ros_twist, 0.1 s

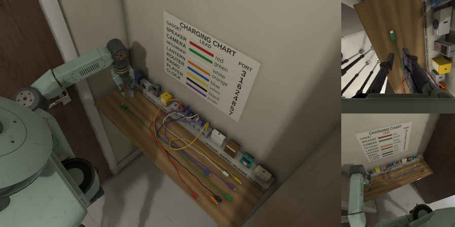R 621 287 130, 3 1 -100, 97 -24 2, 21. Base. Camera 232 -410 960, 43 44 -79, 73 -69 1

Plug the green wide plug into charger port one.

twist: {linear: {x: -0.022, y: 0.069, z: -0.192}, angular: {x: -0.05, y: 0.07, z: 0.75}}
gripper: {position: 0.021}
cmd_vel: {linear: {x: 0.000, y: 0.000}, angular: {z: 0.00}}
